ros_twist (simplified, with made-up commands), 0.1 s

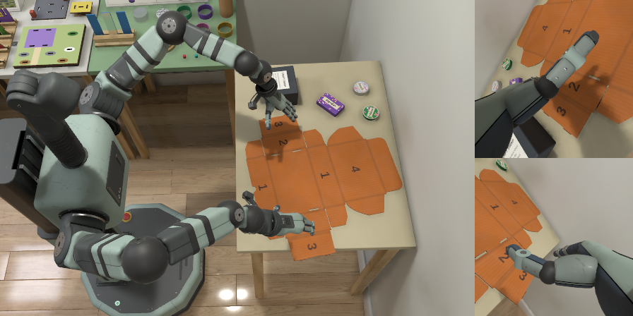R 599 -138 958, 8 2 -100, 98 15 8, 61, tips 75 16 83, 18 89 104, 3 90 105, -11 90 102. L 554 265 911, -37 3 -93, -92 9 38, 81, tips 103 -20 37, 23 -121 81, 4 -130 85, -15 -122 81. Base. Camera 512 -548 2155, -4 47 -88, 100 -1 -5

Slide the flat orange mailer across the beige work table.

right_twist: {linear: {x: 0.127, y: 0.020, z: -0.166}, angular: {x: -0.05, y: -0.22, z: 0.37}}
right_gripper: {position: 0.060}
right_thumb: {thumb_x: 0.027, thumb_y: 0.014, thumb_z: -0.026}
right_index: {index_x: 0.000, index_y: 0.000, index_z: 0.000}
right_middle: {middle_x: 0.000, middle_y: 0.000, middle_z: 0.000}
right_ring: {ring_x: 0.000, ring_y: 0.000, ring_z: 0.000}
left_twist: {linear: {x: 0.106, y: 0.013, z: -0.138}, angular: {x: 0.00, y: 0.00, z: 0.00}}
left_gripper: {position: 0.081}
left_thumb: {thumb_x: 0.000, thumb_y: 0.000, thumb_z: 0.000}
left_index: {index_x: 0.000, index_y: 0.000, index_z: 0.000}
left_middle: {middle_x: 0.000, middle_y: 0.000, middle_z: 0.000}
left_ring: {ring_x: 0.000, ring_y: 0.000, ring_z: 0.000}
cmd_vel: {linear: {x: 0.000, y: 0.000}, angular: {z: 0.00}}
